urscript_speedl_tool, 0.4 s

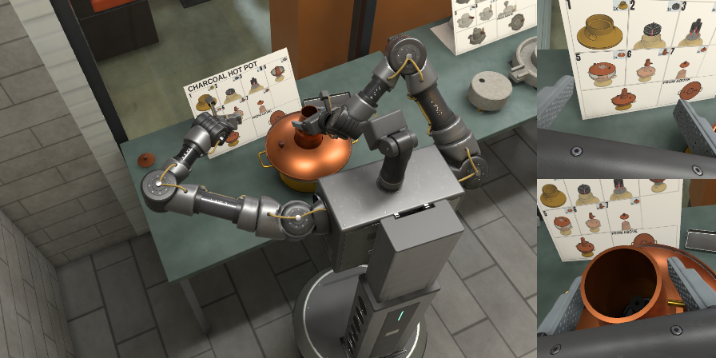R 68 1330 1132, -48 58 66, 81 0 59, 86. L -224 1364 1166, -8 63 77, 99 0 11, 110. Base. Camera 1623, -4 83 55, 100 4 0

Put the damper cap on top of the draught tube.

speedl(in_tool([0.021, 0.002, -0.047, 0.00, 0.00, 0.00]), a=5) # right
rq_move(56) # right
speedl(in_tool([-0.020, -0.050, 0.023, 0.07, 0.00, -0.06]), a=5) # left
rq_move(94) # left
set_base([0.000, 0.000, 0.000])
